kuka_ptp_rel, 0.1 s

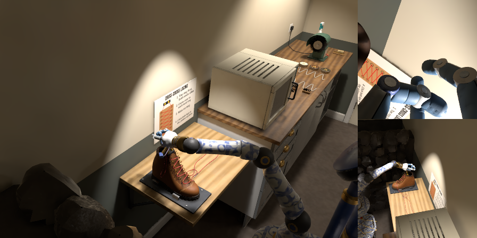R joints 14 36 44 64 92 -45 -108, 807 24 1086, 90 -28 -33, 31 -10 94, 21, tips 0 24 104, 13 8 147, -13 8 147. Torso joints 329. Base. Camera 121 1125 2038, 38 -75 -54, -87 -48 5

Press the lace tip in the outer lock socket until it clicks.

GRIP(22.6)
SET_thumb({thumb_x 0.0, thumb_y 2.8, thumb_z -2.7})
